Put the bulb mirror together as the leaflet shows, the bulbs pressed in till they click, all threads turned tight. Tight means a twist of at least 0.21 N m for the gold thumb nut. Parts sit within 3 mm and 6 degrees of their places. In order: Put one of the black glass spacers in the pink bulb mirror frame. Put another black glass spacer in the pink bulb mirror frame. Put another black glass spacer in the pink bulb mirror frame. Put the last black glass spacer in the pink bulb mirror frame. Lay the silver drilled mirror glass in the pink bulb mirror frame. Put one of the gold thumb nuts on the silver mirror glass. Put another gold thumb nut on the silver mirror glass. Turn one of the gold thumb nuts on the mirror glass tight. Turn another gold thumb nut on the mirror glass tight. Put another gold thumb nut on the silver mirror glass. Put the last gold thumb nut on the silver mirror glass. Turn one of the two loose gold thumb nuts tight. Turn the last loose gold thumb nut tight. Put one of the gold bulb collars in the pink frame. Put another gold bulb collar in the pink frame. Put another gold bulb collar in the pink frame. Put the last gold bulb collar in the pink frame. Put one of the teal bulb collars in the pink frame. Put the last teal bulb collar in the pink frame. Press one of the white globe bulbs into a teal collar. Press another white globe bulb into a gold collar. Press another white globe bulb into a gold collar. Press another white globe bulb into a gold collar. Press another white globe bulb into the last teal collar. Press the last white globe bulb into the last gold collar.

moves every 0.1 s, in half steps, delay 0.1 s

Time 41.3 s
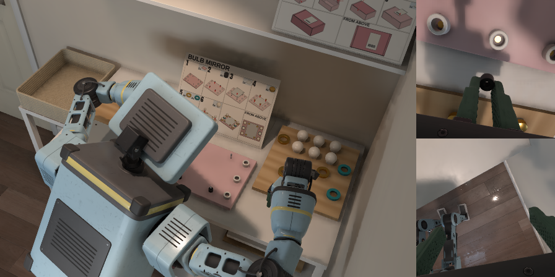C547 R565801451501600500577500436110e543766380 L466847566499600500456500410017e394803590

L627498483
L625500485
L625500485
L627500485
L619500486e600488435
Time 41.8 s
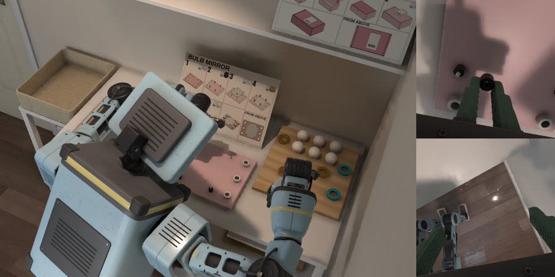C547 R565801451501600500577500436110e543765380 L500847561499600500456500410017e427802580

L606502489e587488433
L582508491e568496441
L558518495
L535518500
L513512504
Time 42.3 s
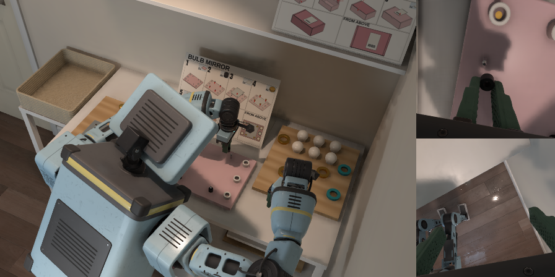C547 R565801451500600500577500436110e543766380 L526849557499600500456500410017e449801564

L503502504
hold
hold
L502506500
L504512499
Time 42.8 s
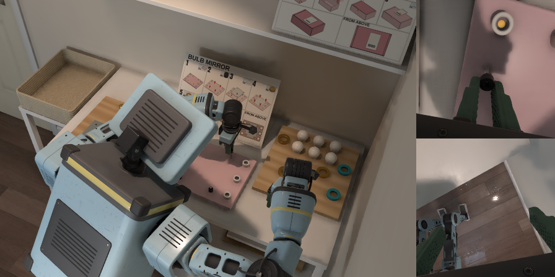C547 R565801451500600500577500436110e543766380 L528850557500600501456500410017e451802562

L502516498
L500516500
L500518500
L500522500
L500524500
